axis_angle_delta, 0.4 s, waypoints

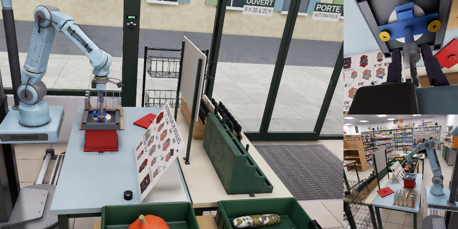R 413 -200 1056, 0 -1 -100, 3 100 -1, 31. Base. Camera 433 -1578 1625, 22 88 -42, 98 -20 9

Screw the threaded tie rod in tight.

position: 0.8 0.2 -0.1; rotation: 0.00 0.00 1.00 30.6
